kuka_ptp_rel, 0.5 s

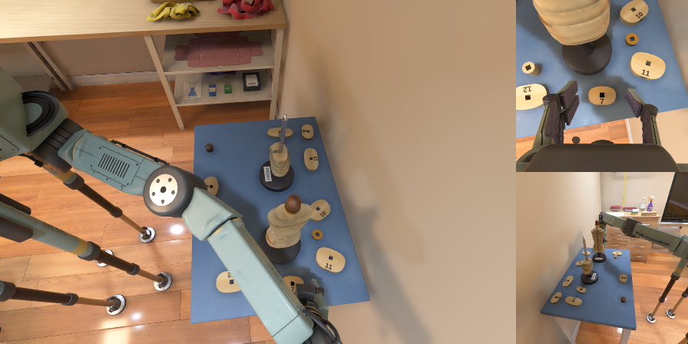R joints 49 100 111 35 89 110 44, 589 -534 849, 28 44 -85, 84 -54 0, 79. Torso joints 605. Base. Camera 465 -552 1518, 26 44 -86, 87 -49 1

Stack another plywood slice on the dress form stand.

PTP_REL {A1 0.46, A2 -1.35, A3 0.26, A4 -0.92, A5 0.30, A6 -0.60, A7 -0.17}
